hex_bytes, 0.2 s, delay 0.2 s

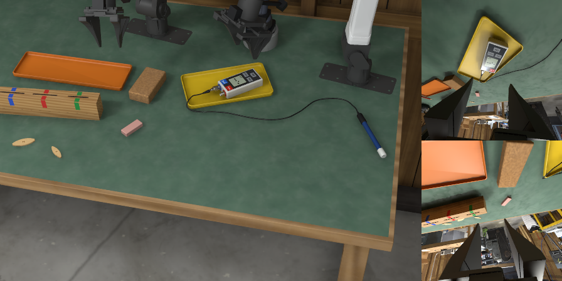R -294 1087 1396, -4 82 -57, 99 -5 -14, 50. L 53 1123 1405, -33 91 -25, 56 -2 -83, 73. Camera 1250, -3 72 69, 100 4 0

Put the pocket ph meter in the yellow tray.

80080080080080080056680B8077FE7FB808802089
